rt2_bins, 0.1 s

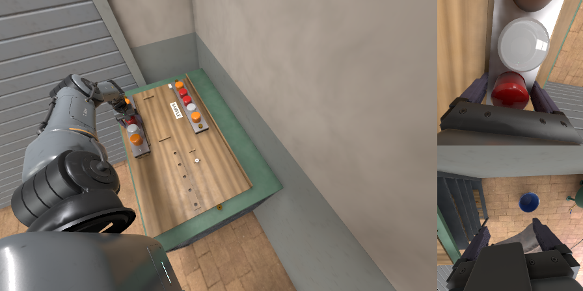R 363 -337 267, 0 0 -100, 0 -100 0, 94. L 114 835 34, 0 0 -100, -99 15 0, 85. Base. Head 55 61. Camera 197 54 832, 27 40 -88, 82 -57 0

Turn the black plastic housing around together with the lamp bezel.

0 128 128 128 128 128 128 0 128 128 128 128 128 128 0 128 128 128 128 128
